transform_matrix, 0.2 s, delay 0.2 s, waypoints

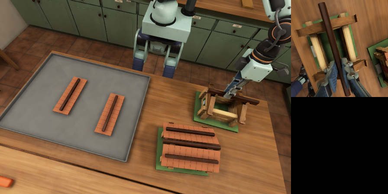R 439 358 174, 12 0 -99, 99 -2 12, 13. Base. Camera 840 53 671, -49 -5 -87, -23 97 8
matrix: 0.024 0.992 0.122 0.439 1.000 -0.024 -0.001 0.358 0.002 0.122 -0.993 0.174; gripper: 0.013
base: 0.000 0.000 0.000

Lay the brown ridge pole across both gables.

matrix: 0.024 0.985 0.168 0.437 1.000 -0.025 0.001 0.358 0.005 0.168 -0.986 0.170; gripper: 0.000
